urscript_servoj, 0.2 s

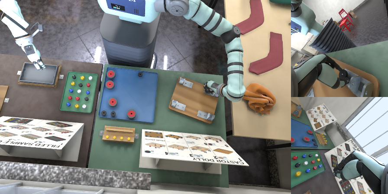R joints 47 104 -43 124 104 -35 13, 471 -299 219, 14 10 -98, 81 57 17, 0, tips 12 34 104, 18 42 105, 4 41 105. L joints 6 71 0 79 151 -135 -78, 309 518 37, 0 0 -100, 53 85 0, 14, tips 14 -21 105, 13 -57 105, 6 -38 54. Torso joints 209. Base. Camera 794 205 1065, -33 -2 -94, -22 97 6
servoj([0.8287, 1.8066, -0.7452, 2.1562, 1.8232, -0.6165, 0.2289]) # right
rq_move(255) # right
set_thumb([0.012, 0.034, 0.104]) # right
set_index([0.018, 0.042, 0.105]) # right
set_middle([0.004, 0.041, 0.105]) # right
servoj([0.1042, 1.2422, -0.0012, 1.3796, 2.6362, -2.3575, -1.3577]) # left
rq_move(211) # left
set_thumb([0.014, -0.021, 0.105]) # left
set_index([0.013, -0.057, 0.105]) # left
set_middle([0.006, -0.038, 0.054]) # left
set_torso([0.209])
set_base([0.000, 0.000, 0.0000])

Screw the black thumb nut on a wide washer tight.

servoj([0.8271, 1.8086, -0.7454, 2.1576, 1.8240, -0.6136, 0.2272]) # right
set_thumb([0.013, 0.038, 0.103]) # right
set_index([0.017, 0.039, 0.105]) # right
set_middle([0.004, 0.040, 0.105]) # right
servoj([-0.0550, 1.1876, 0.1937, 1.4221, 2.5313, -2.0909, -1.1875]) # left
rq_move(204) # left
set_thumb([0.014, -0.019, 0.105]) # left
set_index([0.013, -0.058, 0.105]) # left
set_middle([0.006, -0.037, 0.055]) # left
